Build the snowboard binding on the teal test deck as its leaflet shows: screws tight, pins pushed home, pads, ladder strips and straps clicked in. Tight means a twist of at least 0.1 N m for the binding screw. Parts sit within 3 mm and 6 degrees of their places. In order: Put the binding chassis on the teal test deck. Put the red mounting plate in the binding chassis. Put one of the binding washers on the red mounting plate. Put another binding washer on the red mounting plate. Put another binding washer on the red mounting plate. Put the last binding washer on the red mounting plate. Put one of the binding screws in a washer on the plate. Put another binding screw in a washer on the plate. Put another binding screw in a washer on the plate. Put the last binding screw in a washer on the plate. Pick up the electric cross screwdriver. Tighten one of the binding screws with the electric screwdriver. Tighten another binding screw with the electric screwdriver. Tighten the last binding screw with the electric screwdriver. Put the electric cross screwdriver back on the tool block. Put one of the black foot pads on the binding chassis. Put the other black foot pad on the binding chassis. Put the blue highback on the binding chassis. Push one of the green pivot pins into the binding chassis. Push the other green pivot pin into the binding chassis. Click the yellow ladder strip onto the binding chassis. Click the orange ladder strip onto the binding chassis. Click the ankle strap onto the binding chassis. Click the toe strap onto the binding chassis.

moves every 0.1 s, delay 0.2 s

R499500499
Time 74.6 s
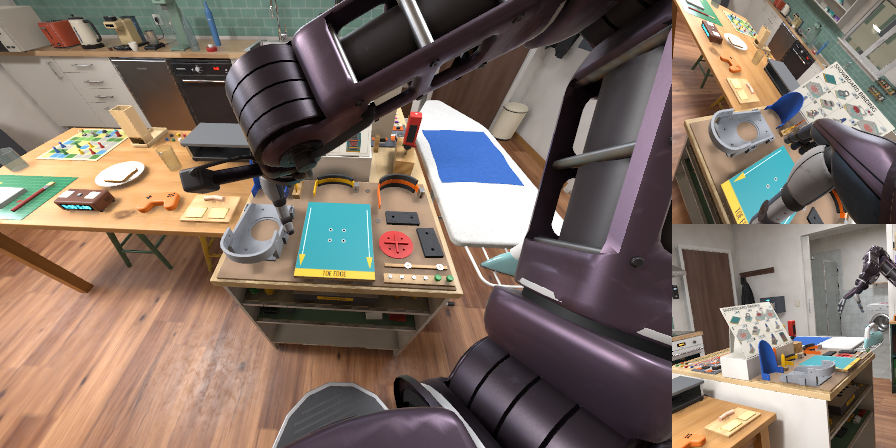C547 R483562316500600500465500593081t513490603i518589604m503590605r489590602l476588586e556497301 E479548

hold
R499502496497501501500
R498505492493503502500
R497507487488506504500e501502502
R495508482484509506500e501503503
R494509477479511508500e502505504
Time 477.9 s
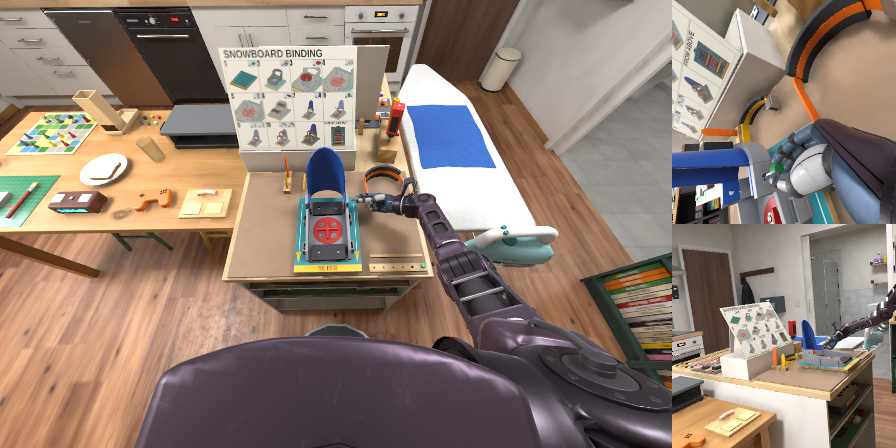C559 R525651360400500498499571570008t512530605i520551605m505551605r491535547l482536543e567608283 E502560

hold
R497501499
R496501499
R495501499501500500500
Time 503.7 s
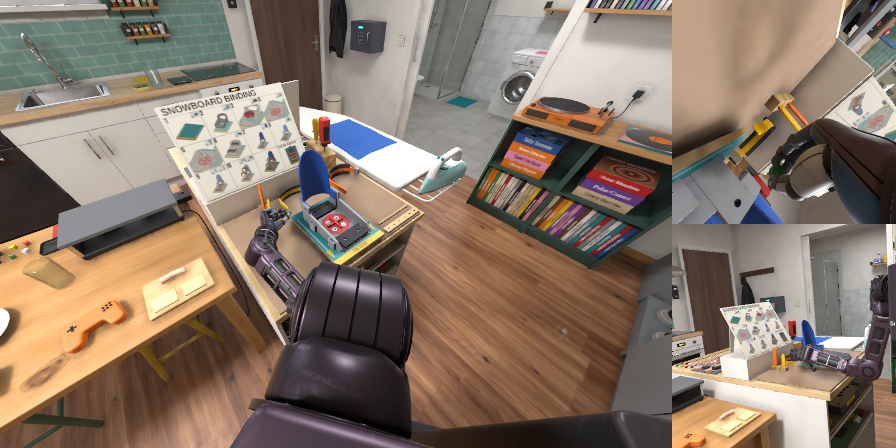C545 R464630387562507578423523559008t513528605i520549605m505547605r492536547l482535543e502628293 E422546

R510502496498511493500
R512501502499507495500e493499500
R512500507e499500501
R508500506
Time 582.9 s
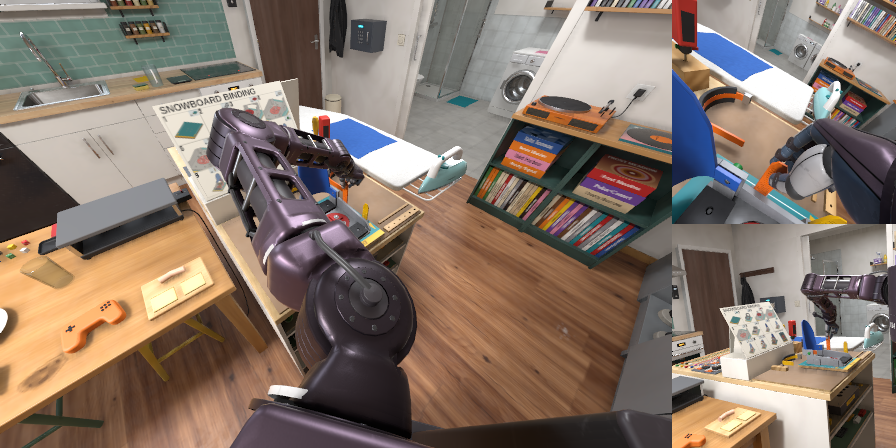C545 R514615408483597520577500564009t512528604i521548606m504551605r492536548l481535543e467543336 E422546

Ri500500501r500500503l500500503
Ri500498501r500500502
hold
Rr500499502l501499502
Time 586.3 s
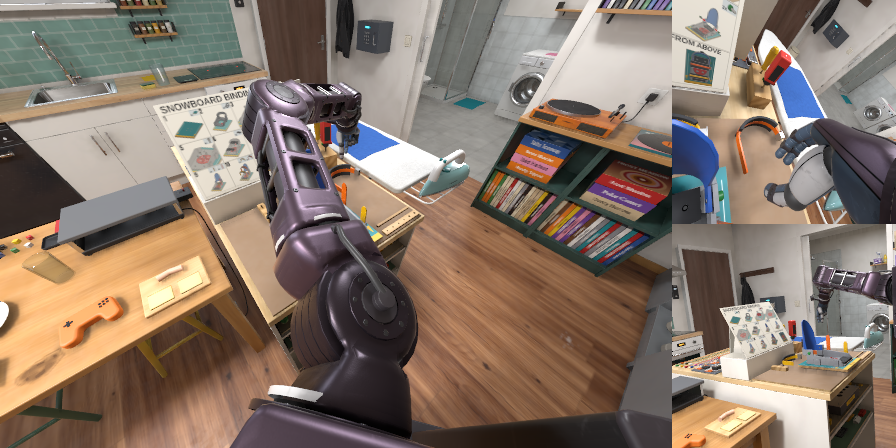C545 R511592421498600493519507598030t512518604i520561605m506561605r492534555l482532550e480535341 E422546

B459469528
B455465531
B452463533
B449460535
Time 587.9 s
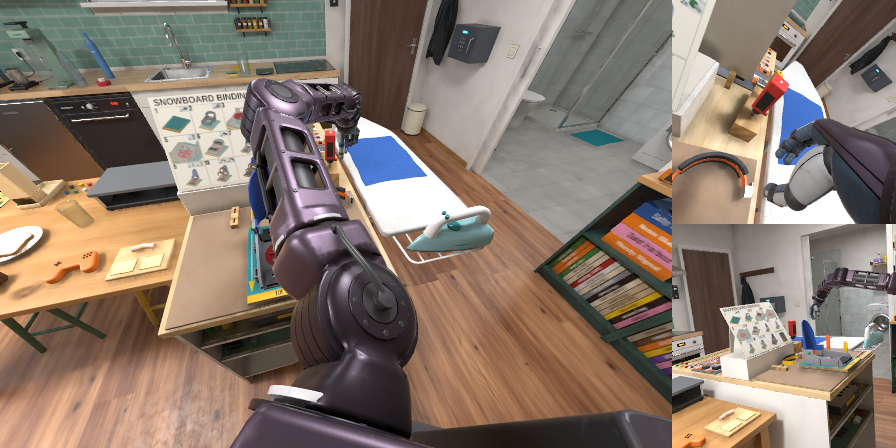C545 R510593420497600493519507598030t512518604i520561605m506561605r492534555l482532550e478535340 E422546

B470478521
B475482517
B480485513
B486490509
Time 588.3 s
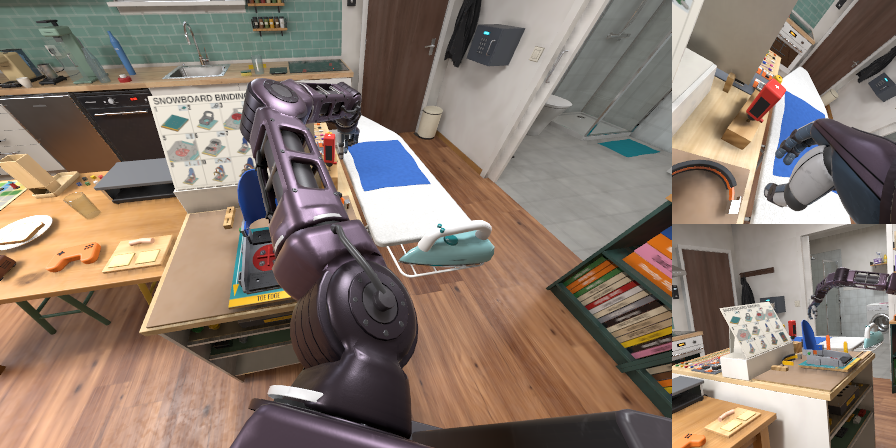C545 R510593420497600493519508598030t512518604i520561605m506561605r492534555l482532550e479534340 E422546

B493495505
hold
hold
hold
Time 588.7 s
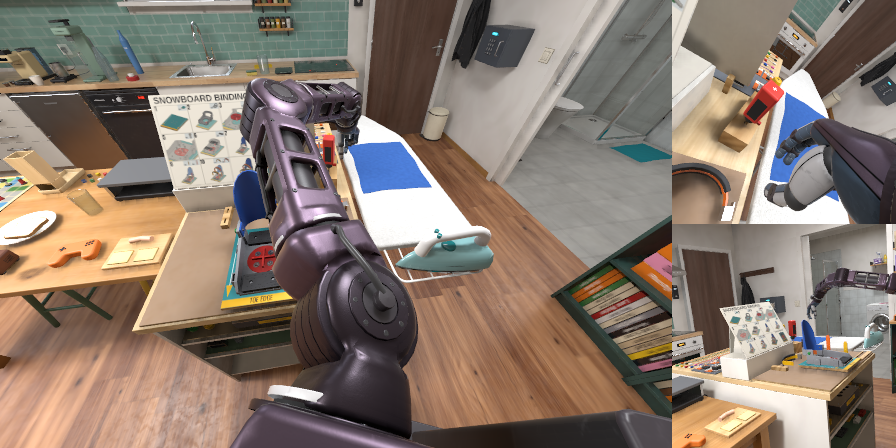C545 R510593420497600493519508598030t512518604i520561605m506561605r492534555l482532550e479535340 E422546

hold
hold
R500501499
R499506498e502508501
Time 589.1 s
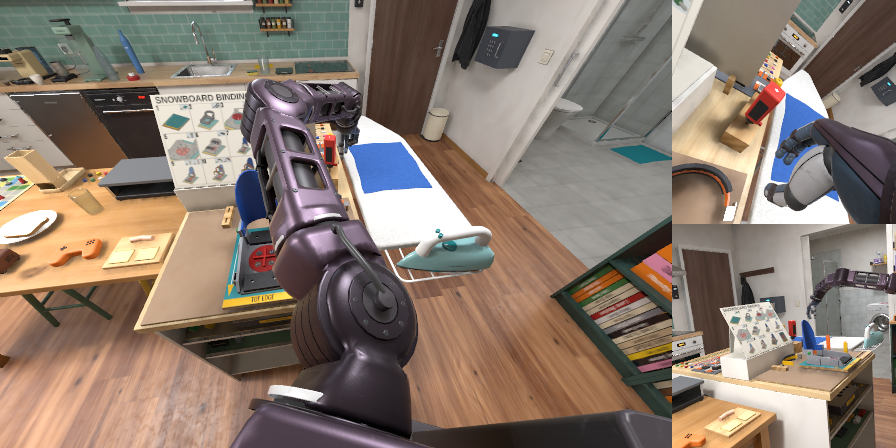C545 R511592420498600493519507598030t512518604i520561605m506561605r492534555l482532550e480535341 E422546

R500513498e502517501
R500521499e502524501
R500526499e501527502
R500525499e501525502
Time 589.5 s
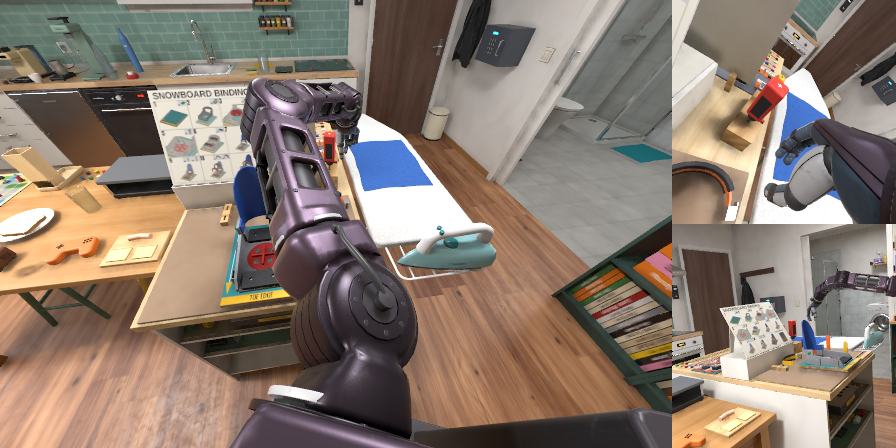C545 R511592420498600493519507598030t512518604i520561605m506561605r492534555l482532550e480533341 E422546

R500519498e502520501
R500519498e502521501
R500520498e502523501
R500521499e502524501
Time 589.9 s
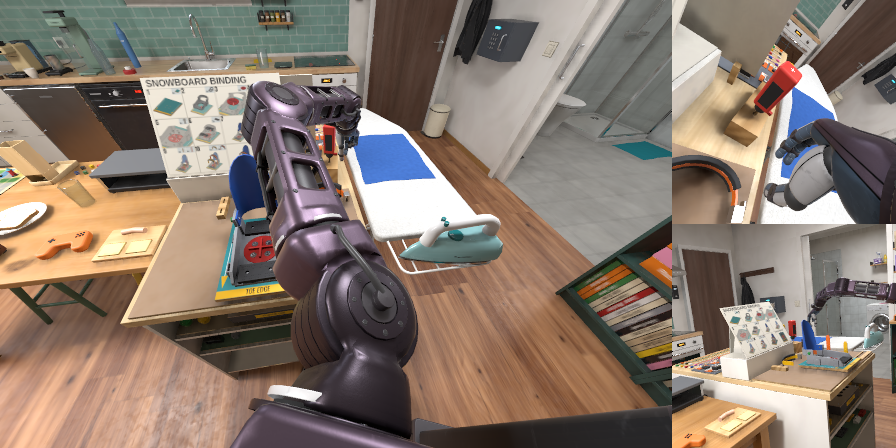C545 R511594420498600493519507598030t512518604i520561605m506561605r492534555l482532550e480534341 E422546

R500519499e502523501
R500513499e501519500
hold
R499500498
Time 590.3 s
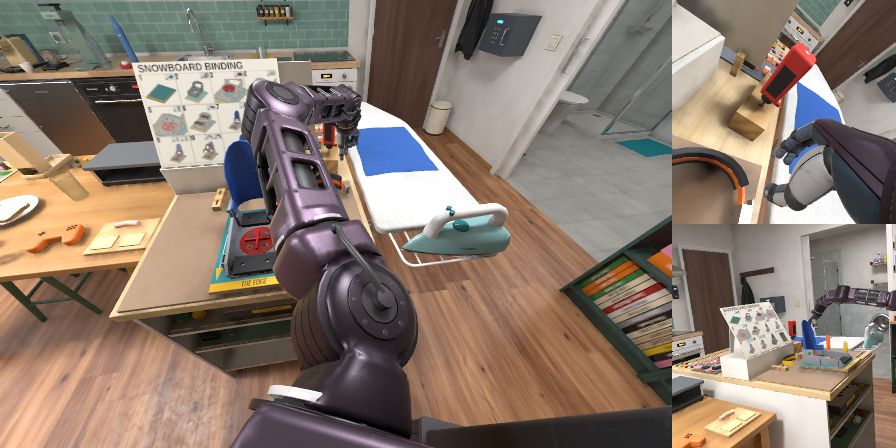C545 R511593420498600493519508598030t512518604i520561605m506561605r492534555l482532550e480534341 E422546

hold
hold
R499500499
R494502500500497500500
R488505501500493500500
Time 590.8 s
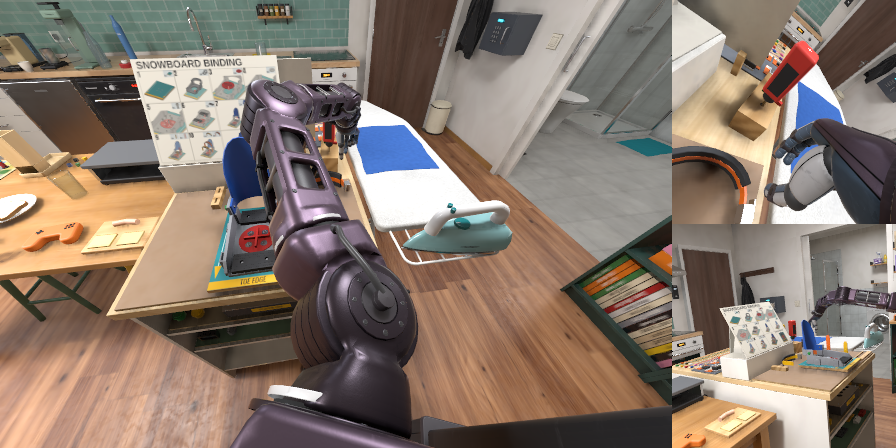C545 R510593420497600493519507598030t512518604i520561605m506561605r492534555l482532550e480535341 E422546

R480509503501489500500
R474513505501486499500
R471514506500485499500
R472515505500486500500
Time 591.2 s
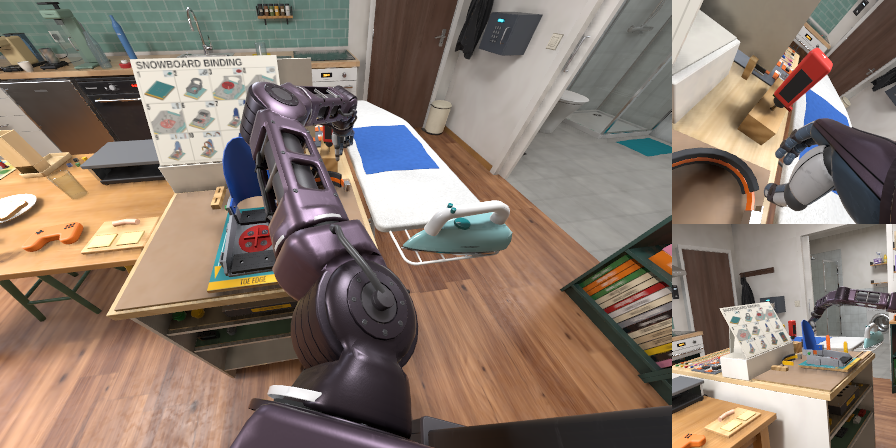C545 R506595421498600493510507599030t512518604i520561605m506561605r492534555l482532550e480536341 E422546

R478512504500489500500
R485508503501492500500
R492504501
hold
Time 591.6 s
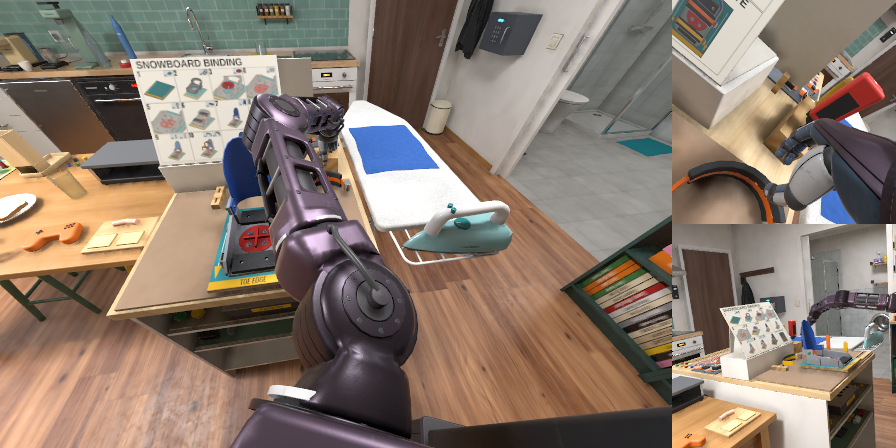C545 R495601424501600493490507599030t512518604i520561605m506561605r492534555l482532550e480540342 E422546

R500499498500500500500
R500499498
R500500498
R500506498500498500500
R500513497500496500500
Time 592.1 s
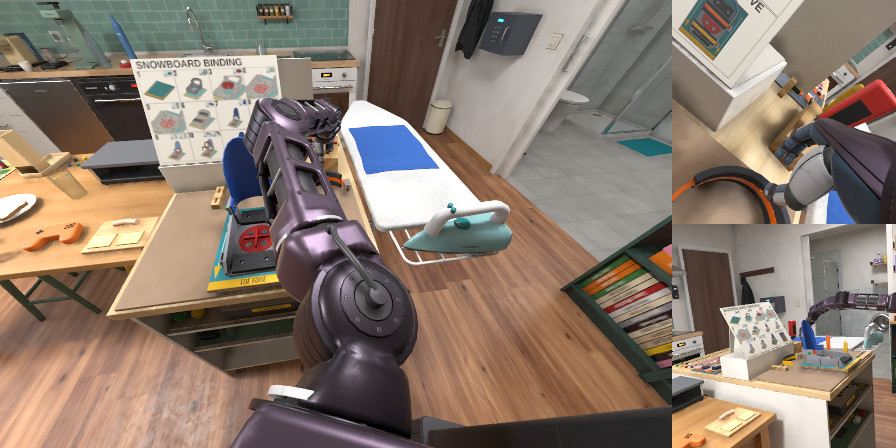C545 R492603425501600493486507599030t512518604i520561605m506561605r492534555l482532550e480541342 E422546

R501519496500495500500e509506505
R501521496500495500500
R501518497500496501500
R500515497
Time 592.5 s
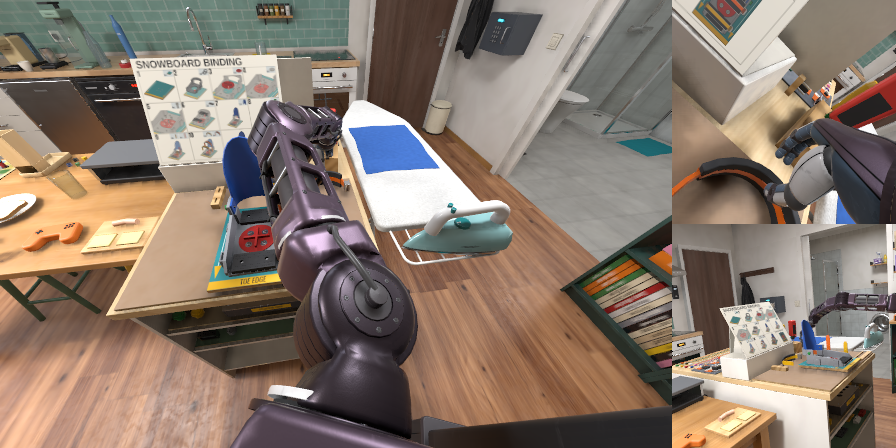C545 R493609424502600493481507598030t512518604i520561605m506561605r492534555l482532550e481542343 E422546

R500514498
R500512498
R500507498
hold
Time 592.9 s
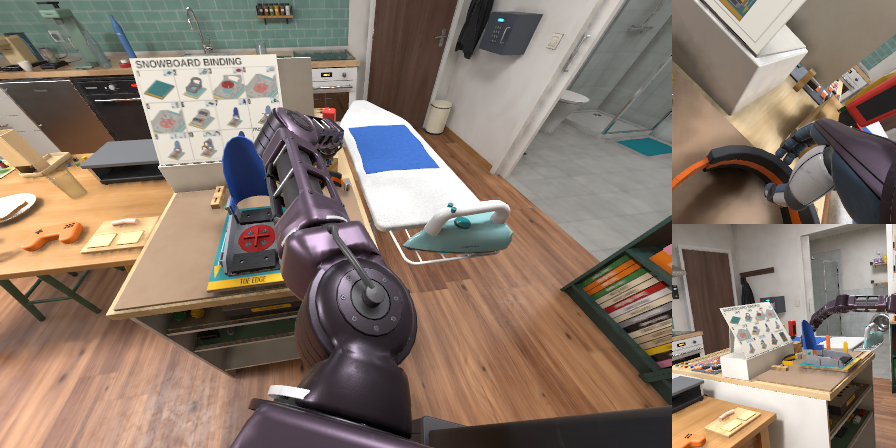C545 R493616424501600493478507597030t512518604i520561605m506561605r492534555l482532550e483546344 E422546

hold
Rt500505500i500495500m500496500
R500499499
Ri500494500m500496500
Rt500504500i500494500m500495500
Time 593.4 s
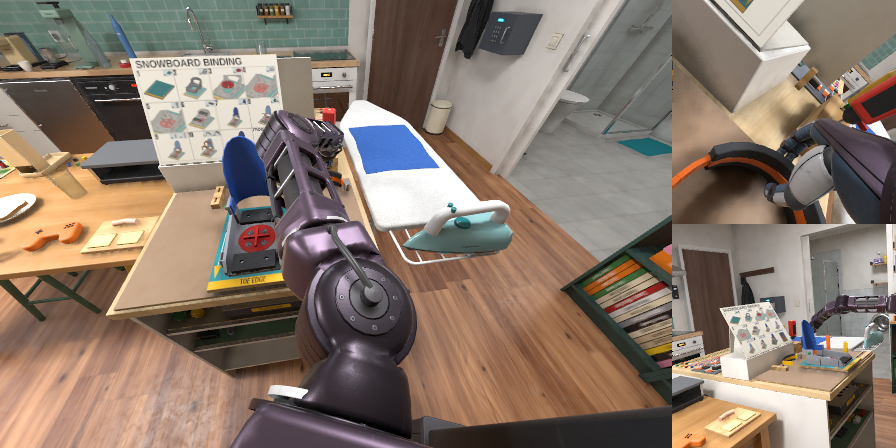C545 R493617423501600493478507597029t512519604i520560605m506560605r492534555l482532550e483547344 E422546

Ri500494500
Rt500503500i500494500m500495500
Rt500503500i500494500m500495500
Rt500503500i500497499m500495500
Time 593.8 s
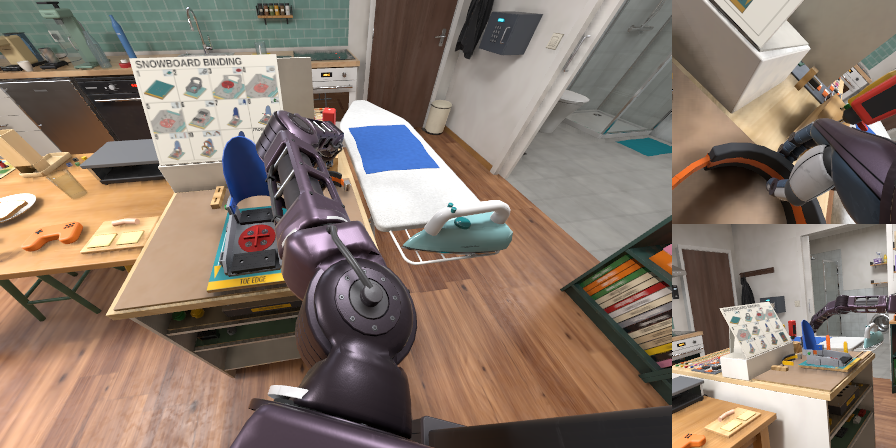C545 R493617424501600493478507597016t512524604i520552606m505554605r492534555l482532550e483547344 E422546

Rt500504500i500500499m500495500
Rt500504500m500495500
Rt500504500i500501500m500495500
Rt500501500m500499499
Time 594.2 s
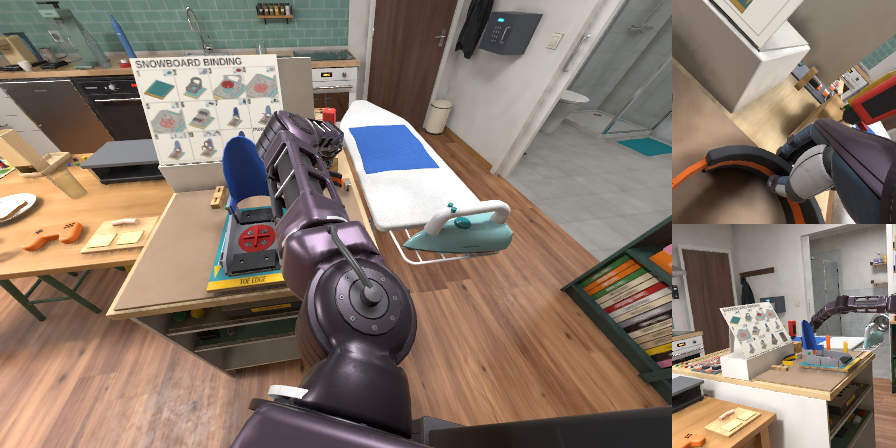C545 R493617424501600493478507597008t513528604i520548605m506549605r492534555l482532550e483547344 E422546

Rt501505498i499498499m499497498r500500499l500500499
Rt501510497i499495499m499495497r500500497l500500498
Rt501510497l501500498
Rl501500498
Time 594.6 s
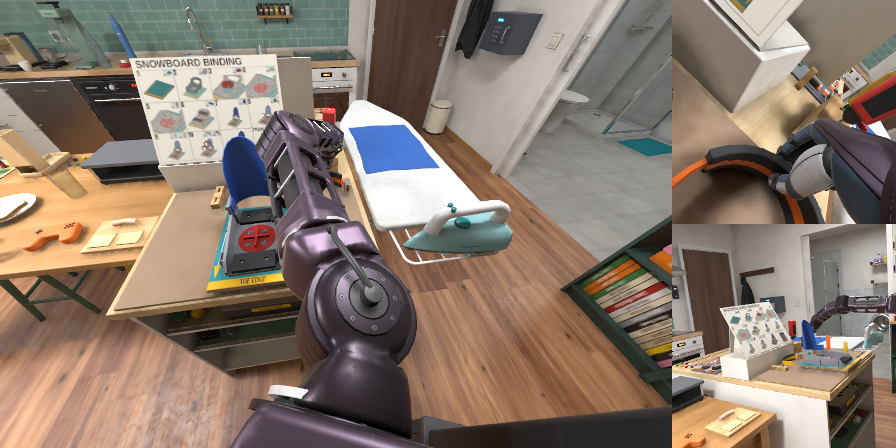C545 R493617424501600493478507597007t513529605i520549605m506548605r492534555l482532550e483547344 E422546

Ri499496498m500494497r500500498l501500498
Rr500500498
Rr500500498l500500498
R500497498
R500491498i500496499r500500498l500500498
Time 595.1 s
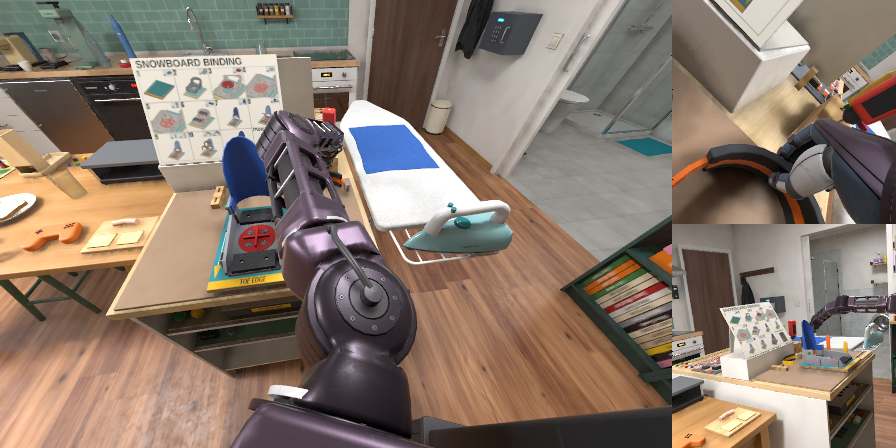C545 R493617424501600493478507597005t513530604i519547604m506547605r492534551l483533547e483547344 E422546

R500483498
R500475498
R500469498t500510496m499495498r500501498l500501499
R502467495500500499500
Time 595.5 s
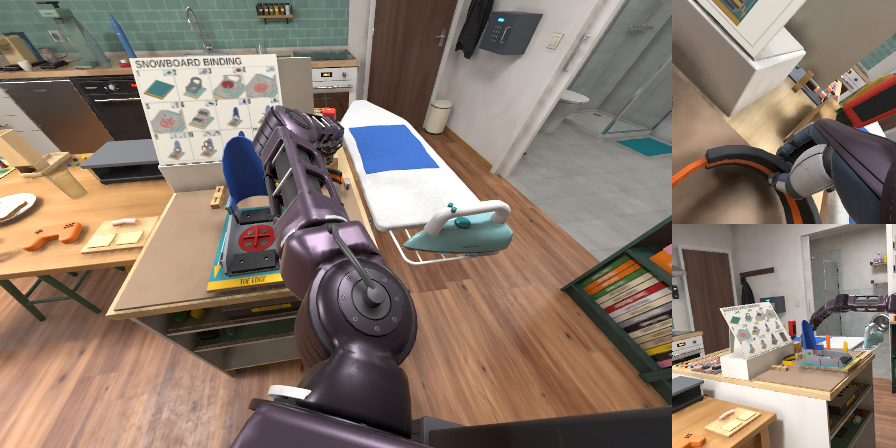C545 R493612423501600493478507597005t513530604i520547605m506547605r492533549l482533545e483545344 E422546

R505469490501499498500e494478493
R511473480502499497500e491470489
R517475469504498496500t500510497r499501499l500501499
R520475462505498496500
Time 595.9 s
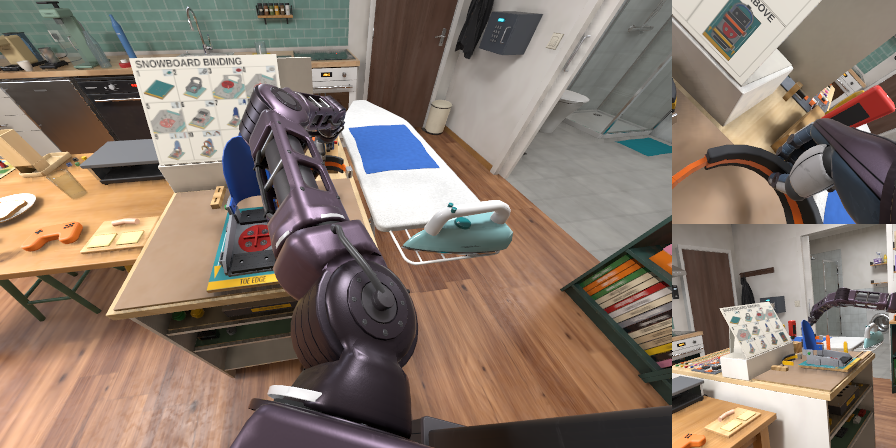C545 R495598419503600495477506597005t513530604i520547605m505546605r492534548l482534544e479533340 E422546

R520474460506499496500
R518471462508500496500
R515468463511501497500
R510464465513502498500
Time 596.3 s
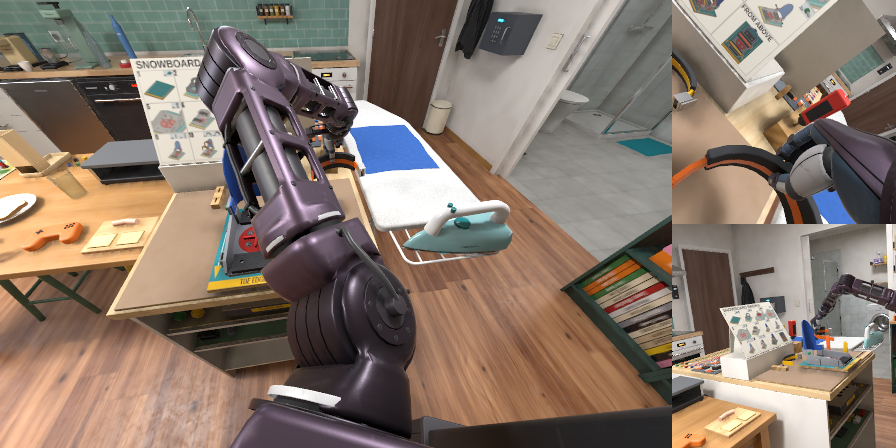C545 R502589406508600503476499597005t513529604i520547605m505546605r491535547l482535543e474520333 E422546

R505460467514503499500
R500459473516505501500
R495459478517506502500e481487468
R491461484517506502500e480492468
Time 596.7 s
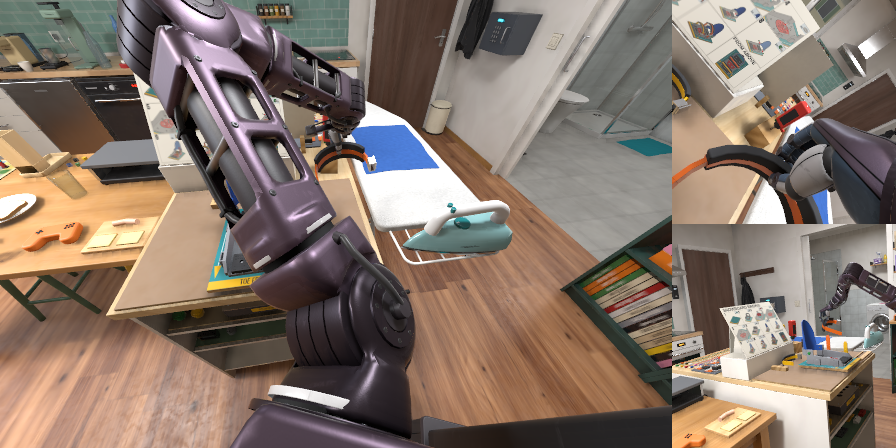C545 R506573393511597523479480596005t513529604i520547605m505546605r491535547l482535543e468508320 E422546

R488462488517507503500e479497469
R485465492517508504500e478503472
R484467494516508504500
R486473496513506503500
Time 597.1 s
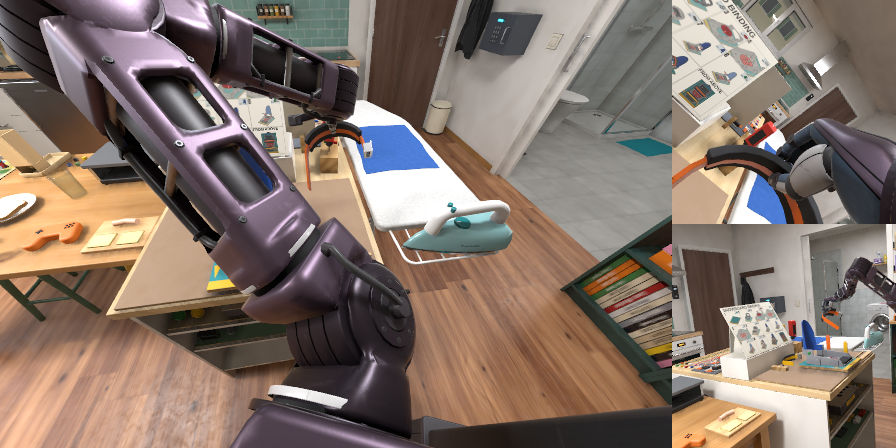C545 R502556388510588546490455589005t513529604i520547605m505546605r491535547l482535543e459504306 E422546

R489480498509504503500t499510497m500496499r500501500l500501500
R495489499505503502500
R499496499
hold
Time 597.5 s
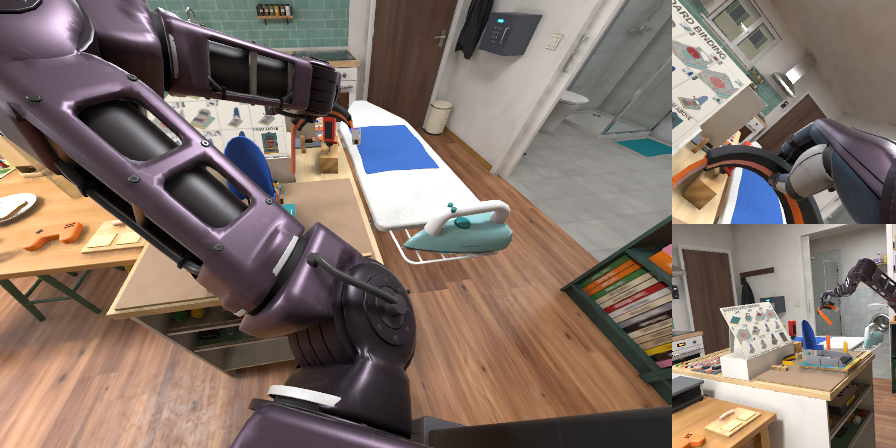C545 R497545387511580559499441580005t512530604i520547605m505547605r491536547l482535543e451507297 E422546

hold
B500501501
B498505510
B496514526
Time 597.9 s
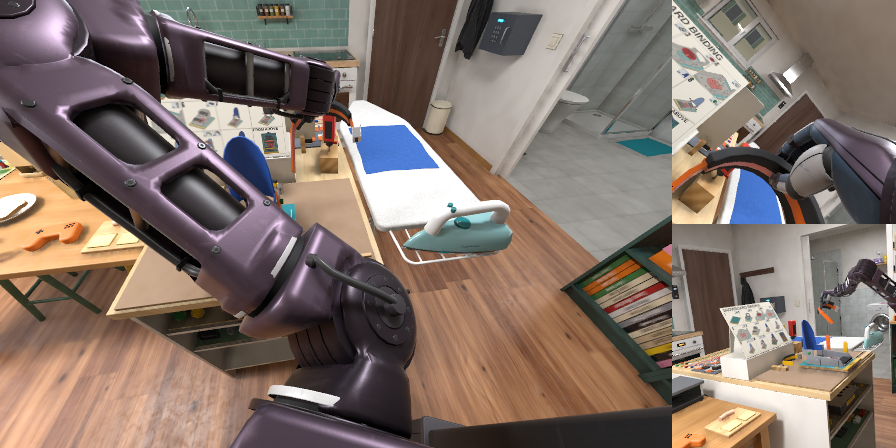C545 R497545387511580560500440580005t512530604i520547605m505547606r491536547l482535543e450508296 E422546

B493523542
B490530555
B488533562
B488534563
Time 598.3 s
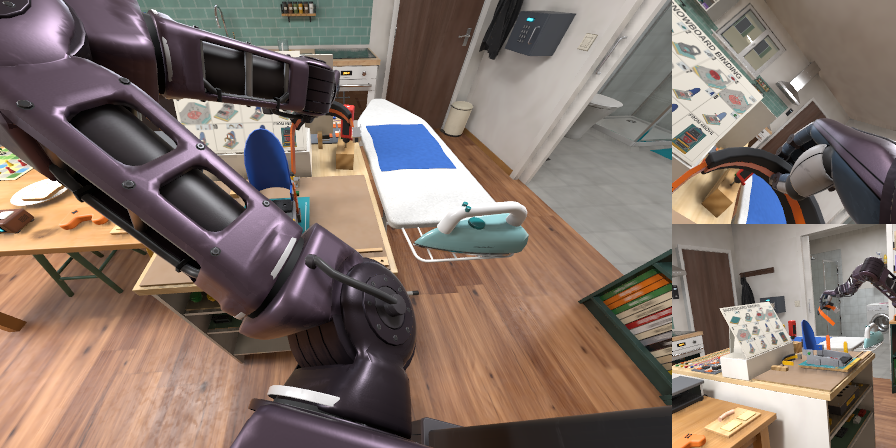C545 R496545387511580560500440580005t512530604i520547605m505547606r491536547l482535543e451507298 E422546

B489531559
B491526549
B494518534
B497508516
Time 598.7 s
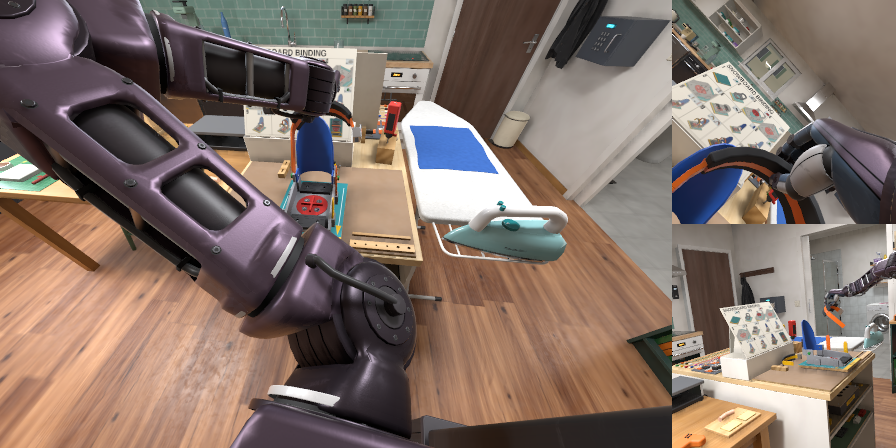C545 R497545387511579560500440580005t512530604i520547605m505547606r491536547l482535543e452508300 E422546

hold
Rt501510497m500495497
hold
hold
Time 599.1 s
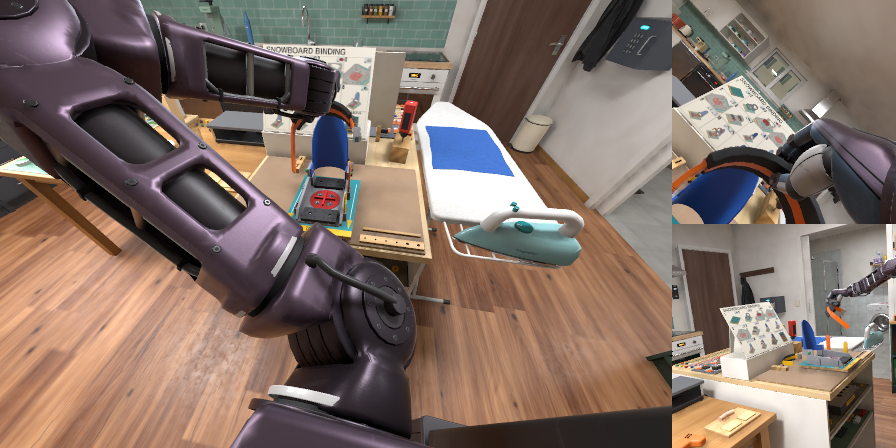C545 R497545388511580560500440580005t512530604i520547605m505547606r491536547l482535543e450508296 E422546

hold
hold
hold
R500503501505500500500
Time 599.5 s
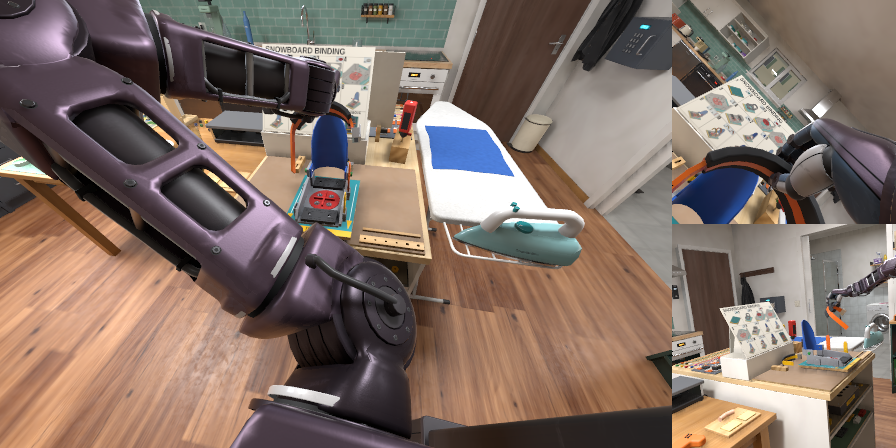C545 R497545387511579560500440580005t512530604i520547605m505547605r491536547l482535543e450508296 E422546

R501506502510500499500
R501509504514500499500
R500511506516500499500
R501512506518501499500
